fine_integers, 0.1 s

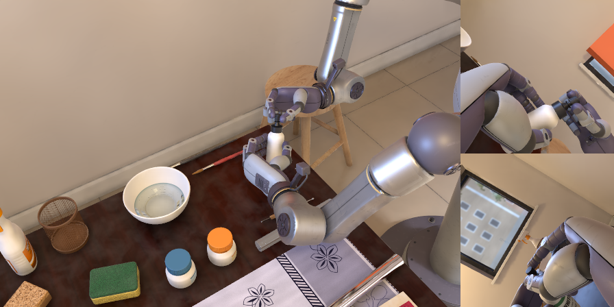R 585 147 152, 22 96 16, 98 -22 1, 0, tips 17 38 137, 23 62 138, 6 35 94, -11 30 82. L 591 184 104, -23 -95 -20, -97 24 -3, 30, tips 16 -27 136, 25 -75 137, 5 -74 137, -14 -73 133. Camera 531 990 901, 14 -69 -71, -99 -12 -7
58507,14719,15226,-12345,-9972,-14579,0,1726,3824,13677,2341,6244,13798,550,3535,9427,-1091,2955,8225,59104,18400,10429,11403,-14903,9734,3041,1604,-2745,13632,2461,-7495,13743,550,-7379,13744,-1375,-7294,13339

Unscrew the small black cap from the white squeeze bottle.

58596,15366,15540,-12707,-10377,-14398,0,1800,4875,13375,2256,5128,13374,550,3335,8927,-1091,2855,7725,59107,18374,10440,11419,-14889,9721,1553,1865,-5757,12625,2562,-6210,13354,550,-6081,13156,-1473,-6778,13153
